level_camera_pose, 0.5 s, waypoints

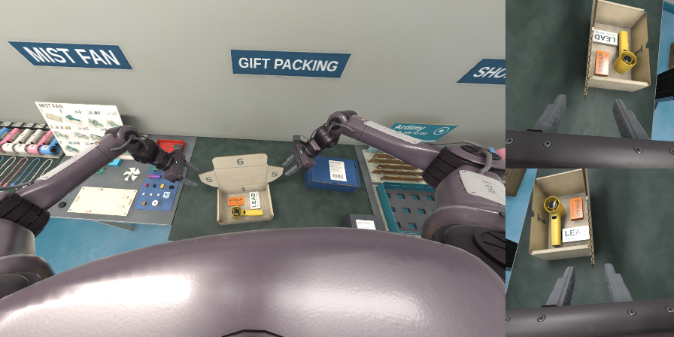R 150 640 361, -55 82 -16, -10 12 99, 40. L -246 640 321, 57 82 -5, 10 -12 -99, 64. Base. Head -6 60. Camera 1637, 0 87 49, 100 0 0
R538660340445582484490512599040 L439660330557582495510488401064 B500500500 E500500

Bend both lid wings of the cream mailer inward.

R533667339446582484489513599040 L444667330556582496510488401037
